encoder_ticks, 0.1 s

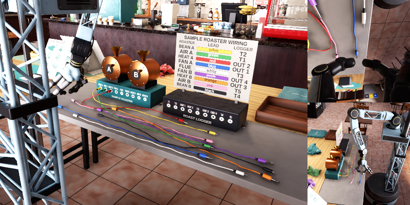R joints -24 76 13 122 -25 -27 -131, 345 367 106, -9 41 -91, -100 -2 9, 17, tips 0 -21 158, 30 124 157, 0 19 160, -30 122 159. Torso joints 820. Base. Camera -430 -820 586, 73 58 -36, 62 -78 3
1776,2916,2201,3441,1768,1743,559,17,0,-21,158,30,124,157,0,19,160,-30,122,159,820,0,0,2048

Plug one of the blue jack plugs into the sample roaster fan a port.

1758,2915,2213,3419,1768,1772,556,18,0,-22,158,30,124,157,0,19,160,-30,125,156,820,0,0,2048
